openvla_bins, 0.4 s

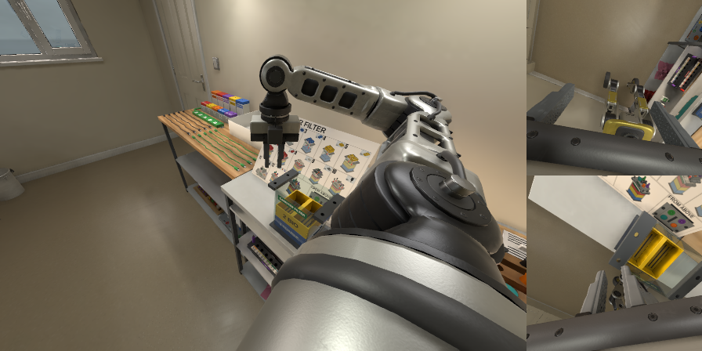R 27 -35 473, 0 79 61, 100 1 -2, 22. L -365 95 21, 0 79 62, 59 -50 64, 110. Base. Head -54 38. Camera 505, 0 -79 -61

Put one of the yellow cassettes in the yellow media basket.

129 128 128 128 128 128 51 128 128 129 128 128 128 255 128 128 85 128 128
